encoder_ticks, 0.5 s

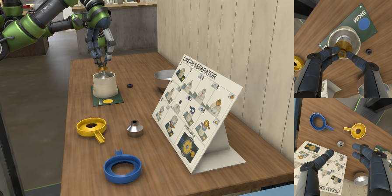R joints 6 -12 139 -33 -100 -137, 370 -310 332, 0 0 -100, -46 89 0, 45, tips 0 -32 146, 12 31 147, -12 30 146. L joints -14 -9 108 -29 -78 -125, 436 177 170, -5 -4 -100, 76 65 -7, 15, tips 0 16 145, 12 -16 147, -12 -16 146. Torso joints 814. Base. Camera 245 -1206 545, 27 88 -39, 95 -31 -4
2117,1913,3625,1675,910,485,45,0,-32,146,12,31,147,-12,30,146,1885,1946,3280,1714,1158,630,15,0,16,145,12,-16,147,-12,-16,146,814,0,0,2048

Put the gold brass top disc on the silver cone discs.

2117,1914,3625,1675,910,485,45,0,-32,146,12,31,146,-12,31,146,1906,1961,3261,1748,1154,609,0,0,6,141,12,-6,143,-12,-7,143,814,0,0,2048
